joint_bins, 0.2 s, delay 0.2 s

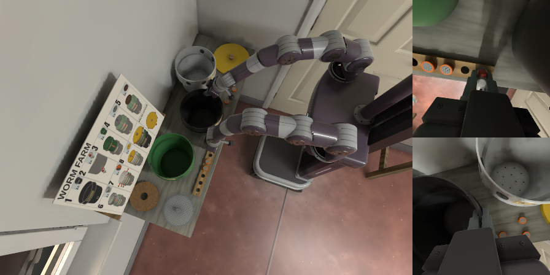R joints -24 63 16 58 -39 20 61, 643 16 161, 49 -1 -87, -4 -100 -1, 9. L joints 9 82 -8 82 1 23 -11, 524 261 40, 2 -1 -100, -1 -100 1, 21. Torso joints 801. Base. Camera 423 595 1310, 12 -28 -95, -94 -33 -2

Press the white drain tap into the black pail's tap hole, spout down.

128 128 128 128 128 128 128 0 128 99 139 166 106 77 151 0 128 128 128 128
